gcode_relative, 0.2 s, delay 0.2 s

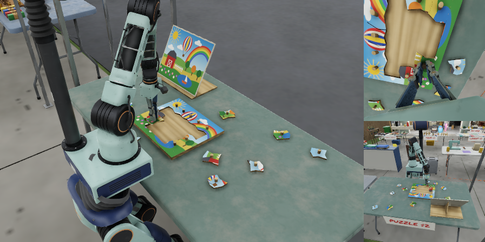R 332 274 81, 0 -1 -100, -88 -48 0, 12. Base. Camera -312 -888 1019, 46 66 -59, 81 -59 -3

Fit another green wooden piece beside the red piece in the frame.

G91 G1 X-0.1 Y0.1 Z-10.9 A-0.2 B0.0 C0.1 S0.4
